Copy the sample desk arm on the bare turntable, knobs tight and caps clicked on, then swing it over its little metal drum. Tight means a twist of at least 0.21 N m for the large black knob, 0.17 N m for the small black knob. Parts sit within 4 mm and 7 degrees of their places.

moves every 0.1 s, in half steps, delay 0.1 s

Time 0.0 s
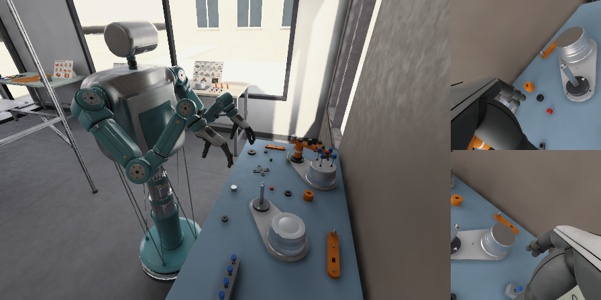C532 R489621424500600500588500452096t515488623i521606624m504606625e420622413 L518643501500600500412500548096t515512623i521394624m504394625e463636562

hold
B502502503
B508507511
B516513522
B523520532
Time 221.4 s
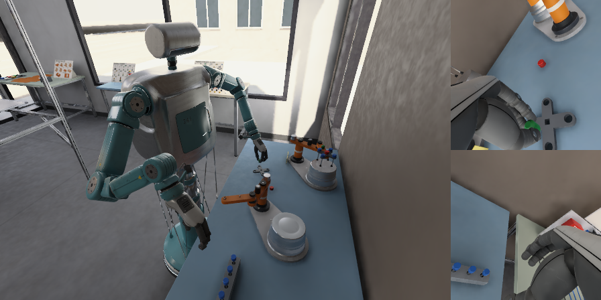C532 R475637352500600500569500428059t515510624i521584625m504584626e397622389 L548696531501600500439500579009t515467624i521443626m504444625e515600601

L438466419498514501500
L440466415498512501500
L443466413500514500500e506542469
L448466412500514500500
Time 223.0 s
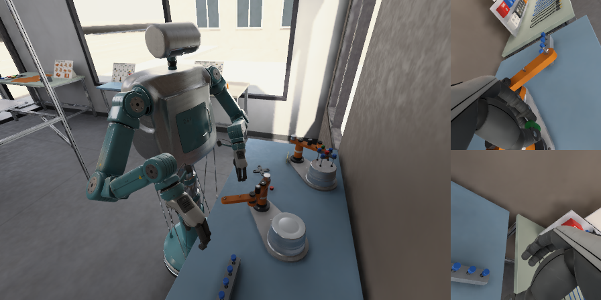C532 R475637352500600500569500428059t515510624i521584625m504584626e397622389 L513668452500600499474500597009t515468624i521443625m504444624e518635546

L495468397500512500500
L497470400497512499500
L496482420497510499500
L498494443498506501500
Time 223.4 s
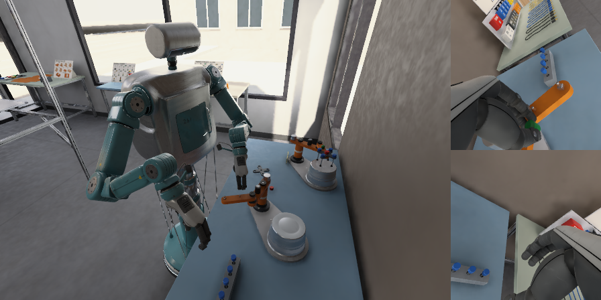C532 R475637352500600500569500428059t515510624i521584625m504584626e397622389 L511662433500600500482500598009t515468624i521443625m504444624e520631524

L500500471
hold
L500500500499500498500
hold
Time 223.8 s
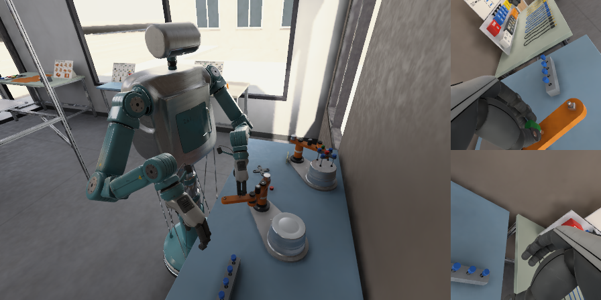C532 R475637352500600500569500428059t515510624i521584625m504584626e397622389 L511661422499600500486500599009t515468624i521443625m504444624e520629517

hold
L501506502499500506500
L503510501498500511500
L503512501497500509500
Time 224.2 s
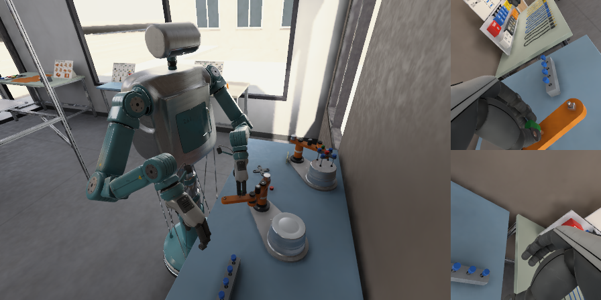C532 R475637352500600500569500428059t515510624i521584625m504584626e397622389 L511661422499600499486501599009t515468624i521443625m504444624e519629517

L500512500
L500514500499500503500
L500518500
L500520500
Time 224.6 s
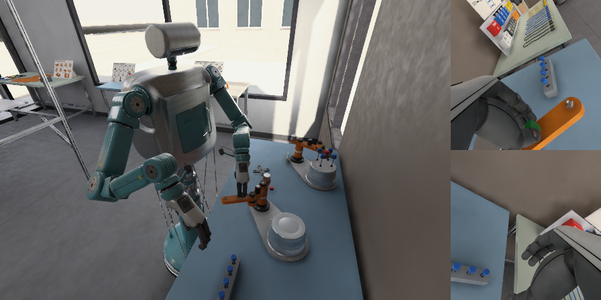C532 R475637352500600500569500428059t515510624i521584625m504584626e397622389 L511664422494600498486501599009t515468624i521443625m504444624e519630518

L500518500
L498516501t503478492m500504499
hold
L499514503
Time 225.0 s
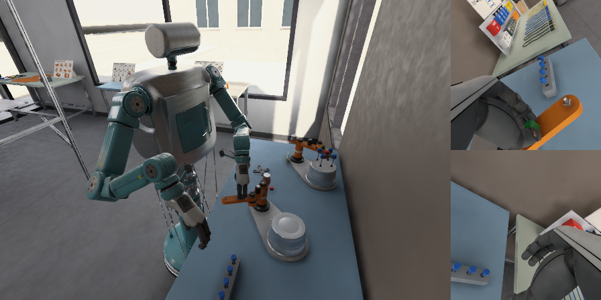C532 R475637352500600500569500428059t515510624i521584625m504584626e397622389 L511665422494600497486502599009t515468624i521444625m504444624e519630519

hold
L499512503
L499504503
L499498503
L500496500
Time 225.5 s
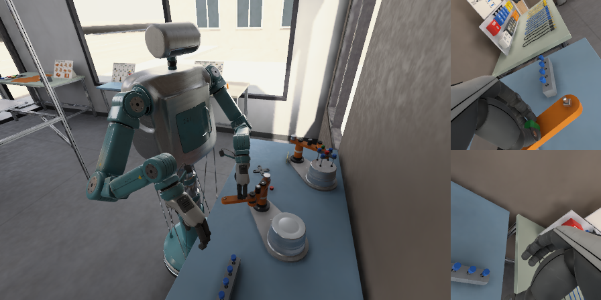C532 R475637352500600500569500428059t515510624i521584625m504584626e397622389 L511665422494600497486502599009t515467624i521443625m504444625e519630519

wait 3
L500500500t502484495i500512496m500504498
Lt501494499i500504499m500501500
Lt500501500i500499500m500499500
L500498500t500501500i499499500m500498500
L500486500t500502500i499498500m500498500
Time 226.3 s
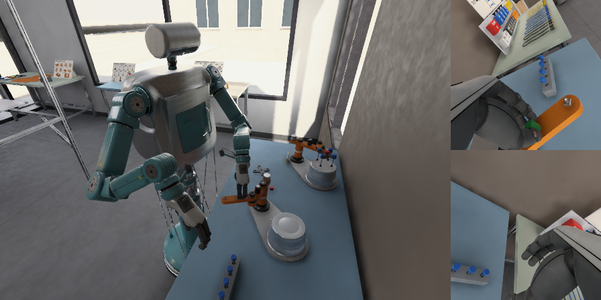C532 R475637352500600500569500428059t515510624i521584625m504584626e397622389 L511665423494600498486501599011t515469625i521442626m504443625e519630519

L500470500t500502500i499498500m500497500
L500460500t500505499i500493499m500493500
L500464500t500505500i500492500m500491500
L500480500t500503500
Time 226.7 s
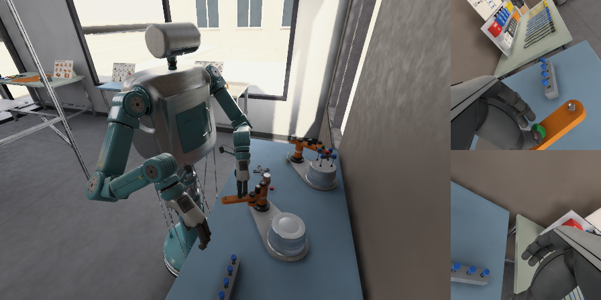C532 R475637352500600500569500428059t515510624i521584625m504584626e397622389 L511660423494600498486502599017t515471624i520439626m504439625e520629518

L500492500i500497500
hold
hold
hold
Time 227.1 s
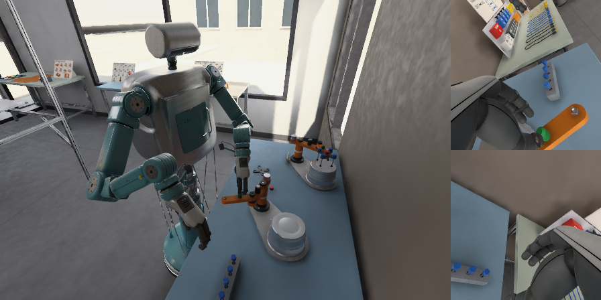C532 R475637352500600500569500428059t515510624i521584625m504584626e397622389 L511657423494600498486501599027t515475624i521433626m504432625e521628517

Lt500504501i500494501m500504498
Lt500515502i499482502m501516486
Lt500528501i496473501m502525467
Lt501532498i495469497m502519456
Lt501524496m501506468
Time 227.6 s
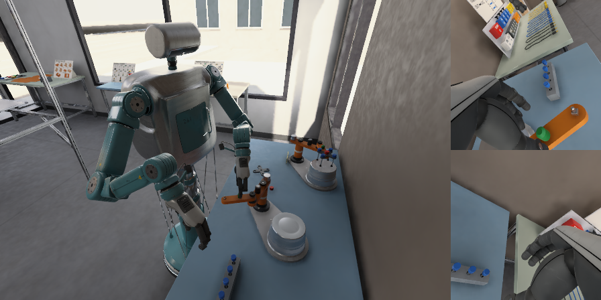C532 R475637352500600500569500428059t515510624i521584625m504584626e397622389 L511657423494600498486501599041t515488627i519416628m505449610e521628517

Li498489497m501501485
Lm500501494
Lt500502500m500501496
hold
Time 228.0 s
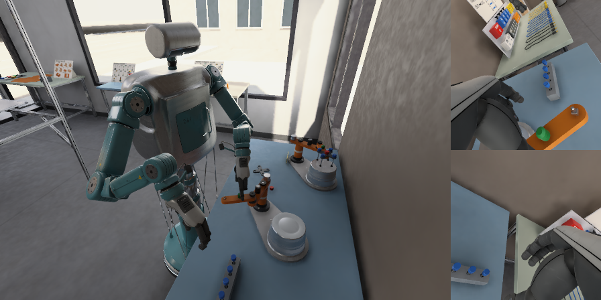C532 R475637352500600500569500428059t515510624i521584625m504584626e397622389 L511657423494600498486501599071t516512623i515394624m506457577e521628517

hold
L510492525500494500500t500492502i500502501
L520484554499488498500t500486502i500508502
L532478582501484497500t500485500i500511502
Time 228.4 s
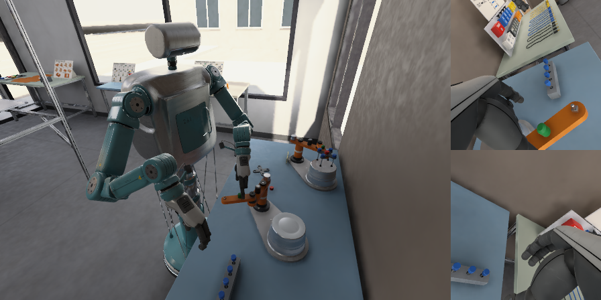C532 R475637352500600500569500428059t515510624i521584625m504584626e397622389 L512656426494600498484501599068t516509624i515395624m506457575e521629519

L536478596502480499500t500489496i500512500
L541484603502478499500t500491491
L540494606502476499500t500488484
L540504606503476498500t500490486i499505490
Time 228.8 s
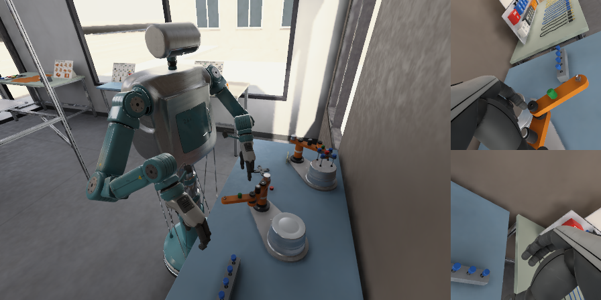C532 R475637352500600500569500428059t515510624i521584625m504584626e397622389 L519652443495600497471502596045t516494621i516410626m506457575e524630536

L540512606503476498500t500495491i500511483e502488605
L541522603503478498500i501510485
L540532601503478501500t500494498i500504502m500500498
L539542599503478501500t500499499i500498501m500500499
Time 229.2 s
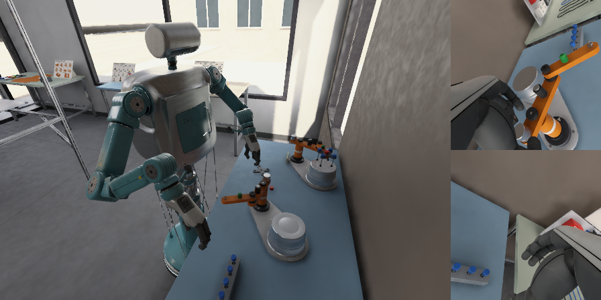C532 R475637352500600500569500428059t515510624i521584625m504584626e397622389 L528654465497600497455501589030t516484607i516421611m506457575e524628558

L536548596502478499500t500497500i500503497
L536554592502480499500t501494499i502511491m500500498
L535560590502480499500t500502500i500498498m500500501
L534564586503482498500i500497498
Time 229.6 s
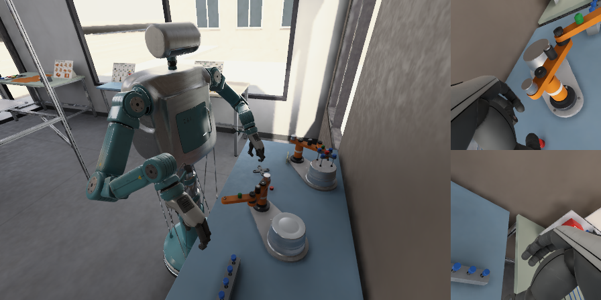C532 R475637352500600500569500428059t515510624i521584625m504584626e397622389 L537666488498600498440500580022t516479606i517427608m506457573e519622580

L533568584503482498500
L532574580502482499500
L531576578502482499500
L529578575502482499500
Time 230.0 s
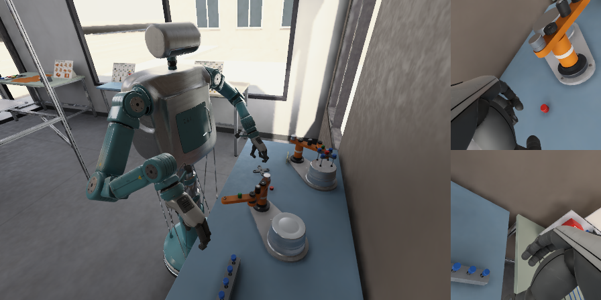C532 R475637352500600500569500428059t515510624i521584625m504584626e397622389 L543679504499600499432500573029t516483607i516422607m506457575e513614592

L528582573502484499500
L527584571502484499500e477508509
L526582567502486499500
L518572551502488499500
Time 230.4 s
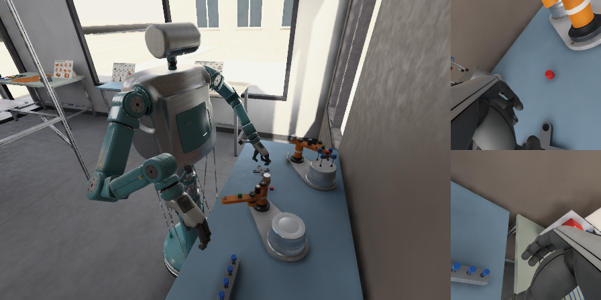C532 R475637352500600500569500428059t515510624i521584625m504584626e397622389 L550698521499600500422499563029t516484607i516422607m506457575e508614596

L511558534
L506532515
hold
hold
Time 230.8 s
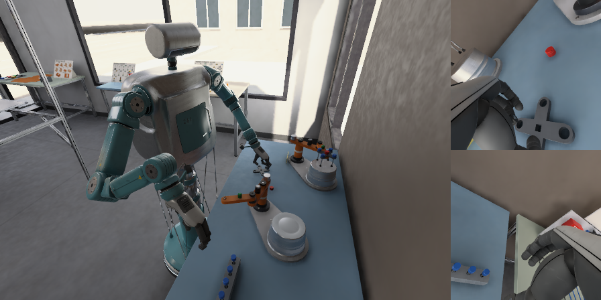C532 R475637352500600500569500428059t515510624i521584625m504584626e397623389 L552708527500600500420499560029t516484607i516422607m506457575e505618595

L500500500500498500500
hold
L500504500
L499516498
L499528498499500498500
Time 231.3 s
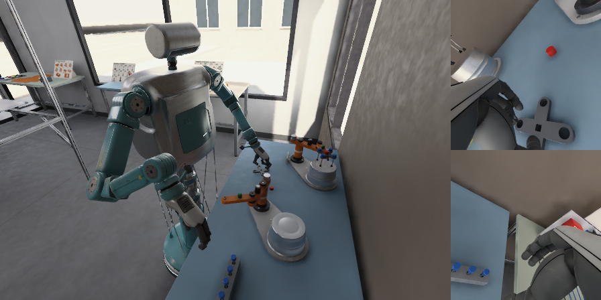C532 R475637352500600500569500428059t515510624i521584625m504584626e397623389 L552708527500600500419499559029t516484607i516422607m506457575e504618595

L501530497
L502528499
L500524500500498500500
L500520500
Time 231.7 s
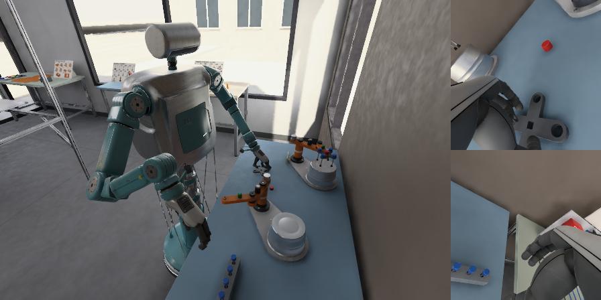C532 R475637352500600500569500428059t515510624i521584625m504584626e397623389 L552714527500600500419500559029t516484607i516422607m506457575e502622592

L500512500
hold
hold
Lt500498500i500503501
Lt501495500i501505501
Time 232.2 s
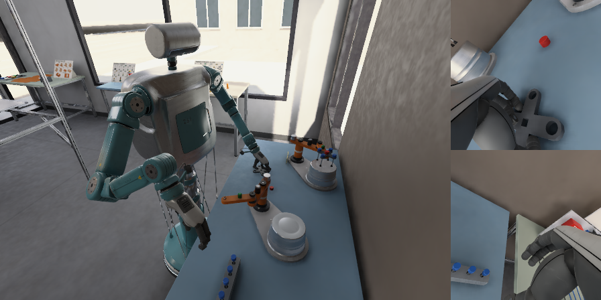C532 R475637352500600500569500428059t515510624i521584625m504584626e397623389 L552716527500600500419500558029t516483607i516422607m506457575e502624590

hold
Lt500499500i500505500
Lt500502500i499500500
Lt500500499i500502499m500500499
Lt500496499i500503499m500500497
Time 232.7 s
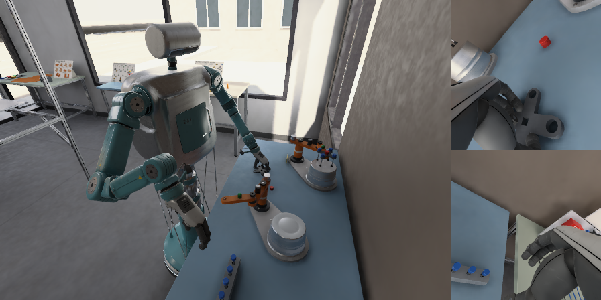C532 R475637352500600500569500428059t515510624i521584625m504584626e397623389 L552716527500600500419501558024t516481607i517427607m506457575e502624590

Lt500496499
Li500504500m500500497
Lm500500497
Li501505499m500500497
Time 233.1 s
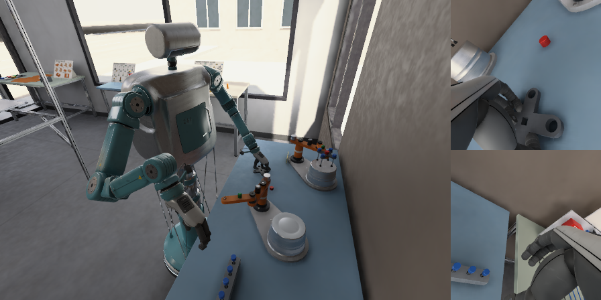C532 R475637352500600500569500428059t515510624i521584625m504584626e397623389 L552717527500600500419500558023t516480606i517427607m506457571e501624590

Lt501496499m500500497
hold
L497498499t500496499m500500497
L494478492500502500500
L492452481500504500500m500500497
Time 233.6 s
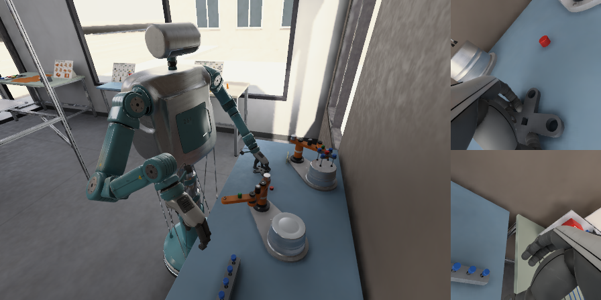C532 R475637352500600500569500428059t515510624i521584625m504584626e397623389 L552716527500600500419500558023t517480606i517427607m506457567e501624590

L481430462500510500500
L469420444500514500500m500499498
L464416433500514500500
L464416430500514500500e527486496
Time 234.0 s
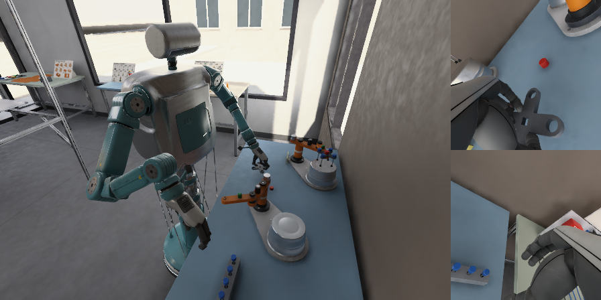C532 R475637352500600500569500428059t515510624i521584625m504584626e397623389 L548703520501600500423501563023t516480606i517427607m506456564e504619594

L463420428500516500500m500499499
L462422427498518501500
L458426424498518501500
L460428423500518500500
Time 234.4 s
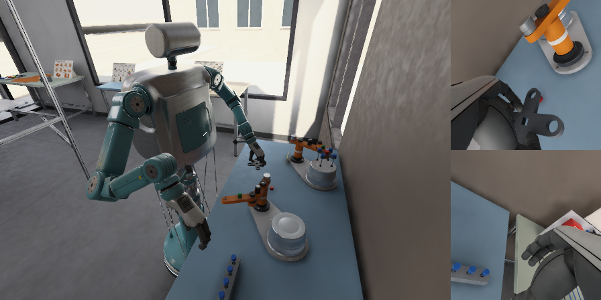C532 R475637352500600500569500428059t515510624i521584625m504584626e397622389 L540686504501600500430501572023t516480606i517427607m506455563e509618592

L459432422500518500500
L457436418500518500500
L454442415501518502500
L455446412499520503500
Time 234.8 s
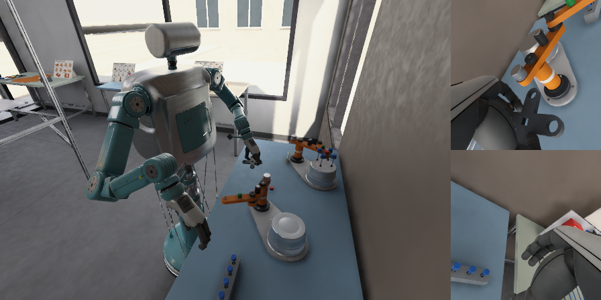C532 R475637352500600500569500428059t515510624i521584625m504584626e397622389 L532673490501600500439501579023t516480607i517427607m506455563e512625581

L453450409498520501500
L451456407500520500500
L450464406500520500500
L449472404498522501500e509516392
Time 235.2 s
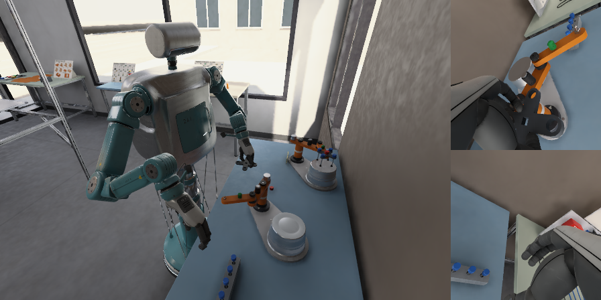C532 R475637352500600500569500428059t515510624i521584625m504584626e397622389 L522662471500600499451501587023t516480606i517427607m506455563e515634561

L448482402498522501500e504508396
L448490402500522500500
L447498401500522500500
L447508401498522501500
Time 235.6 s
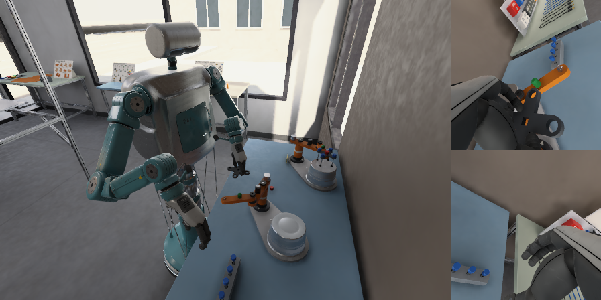C532 R475637352500600500569500428059t515510624i521584625m504584626e397622389 L510657448500600500467500594023t516480607i517427607m506455563e516636538

L448516402497522499500
L451524407497522499500
L461530425498518501500
L472530449498512501500
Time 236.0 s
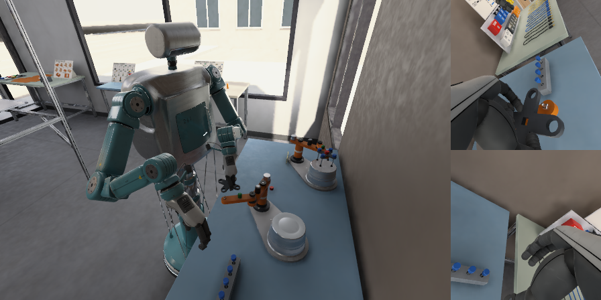C532 R475637352500600500569500428059t515510624i521584625m504584626e397622389 L500659430501600500481500598023t516480606i517427607m506455563e511634519

L488520475
hold
L500502500
hold
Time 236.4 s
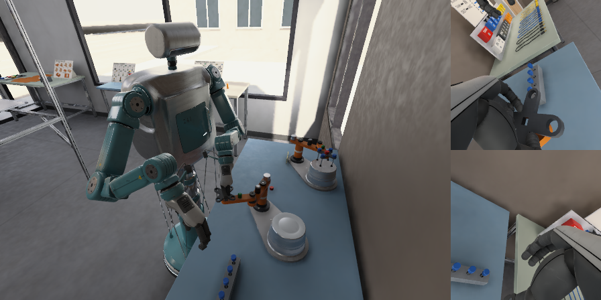C532 R475637352500600500569500428059t515510624i521584625m504584626e397622389 L495664420500600499488501599023t516480606i517427607m506455563e509634514

L500502500
L501510502499500503500
L502522503
L501524502
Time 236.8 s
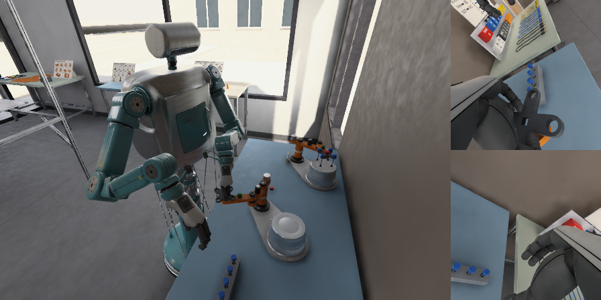C532 R475637352500600500569500428059t515510624i521584625m504584626e397622389 L495665421499600499488501599023t516480606i517427607m506455563e509634514

L501522502
L500520500
L500518500
L500510500
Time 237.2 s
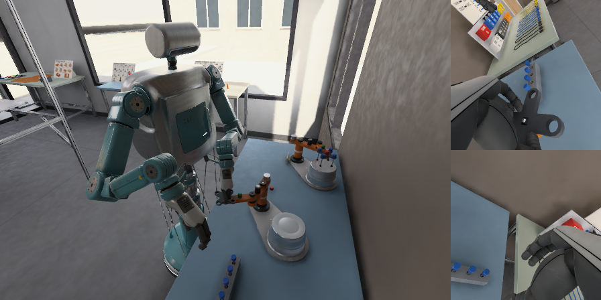C532 R475637352500600500569500428059t515510624i521584625m504584626e397622389 L496670421499600499488501599023t516480606i517427607m506455563e508635516

L500504500
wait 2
Lt500498500i500502500
L500502500t500500501i500501500
L500500500t500501500i500499500
L500498500t500502500i500498500
